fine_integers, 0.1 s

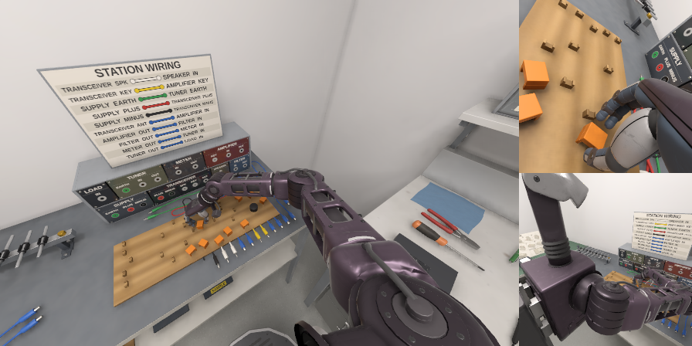R 540 -11 886, 0 0 -100, 38 93 0, 32, tips 13 17 105, 20 62 106, 5 61 105, -8 34 55, -18 33 50. Base. Head -28 42. Camera 125 -41 1448, 65 -35 -67, -47 -88 0
54013,-1051,88569,6024,30830,-17,3155,1271,1713,10462,2012,6168,10553,541,6089,10522,-805,3373,5520,-1819,3317,4976,0,0,0,-4897,7344

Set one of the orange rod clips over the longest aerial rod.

54020,-1088,87912,6030,30821,-15,2124,1271,2213,10462,2012,5568,10553,541,5589,10522,-805,3365,5457,-1799,3328,4928,-16,3,1,-4872,7341
